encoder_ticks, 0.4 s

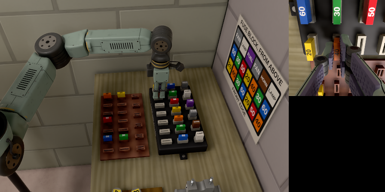R joints -74 103 84 84 78 97 -12, 712 293 74, 0 0 -100, 1 -100 0, 9. Torso joints 585. Base. Camera 587 -424 823, 7 68 -73, 100 -9 1
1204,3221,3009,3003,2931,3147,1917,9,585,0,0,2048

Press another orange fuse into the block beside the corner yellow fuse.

1205,3217,3014,3002,2932,3145,1918,0,585,0,0,2048
